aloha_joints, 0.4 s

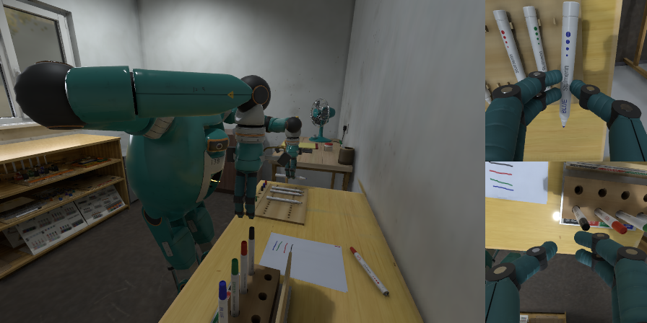R joints 68 95 -47 120 100 -92 126, 377 -359 197, -1 -3 -100, 15 -99 3, 19, tips 0 -19 146, 12 17 147, -12 18 146. L joints 58 62 -44 118 74 -95 -37, 415 225 78, 5 -2 -100, 15 99 -1, 7, tips 0 12 145, 12 -12 147, -12 -12 147. Torso joints 466. Base. Camera 501 -767 428, -30 91 -28, 95 32 1
[1.005, 1.089, -0.767, 2.064, 1.293, -1.666, -0.646, 0.06, 0.000, 0.012, 0.145, 0.012, -0.012, 0.147, -0.012, -0.012, 0.147, 1.180, 1.654, -0.813, 2.096, 1.746, -1.602, 2.200, 0.15, 0.000, -0.019, 0.146, 0.012, 0.017, 0.147, -0.012, 0.018, 0.146, 0.466, 0.000, 0.000, 0.000]

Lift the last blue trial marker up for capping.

[0.996, 1.182, -0.693, 2.115, 1.342, -1.573, -0.948, 0.00, 0.000, -0.013, 0.131, 0.012, 0.007, 0.137, -0.012, 0.008, 0.137, 1.289, 1.515, -0.850, 2.296, 1.748, -1.630, 2.358, 0.14, 0.000, -0.018, 0.146, 0.012, 0.017, 0.147, -0.012, 0.017, 0.146, 0.467, 0.000, 0.000, 0.000]
